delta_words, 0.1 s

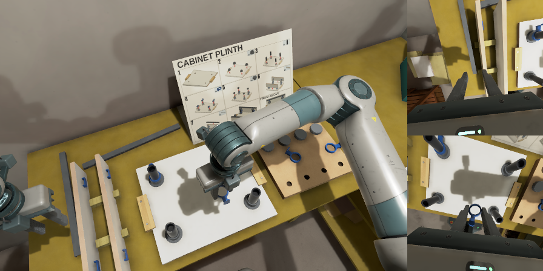R 44 671 246, 1 100 0, 89 -1 46, 38. L -394 649 150, 0 100 0, 93 0 38, 44. Base. Camera 817, -1 84 54, 100 1 0

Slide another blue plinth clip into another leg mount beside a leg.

R left 62 up 6 near 39 ccw 1 close 10 L right 0 B500500500
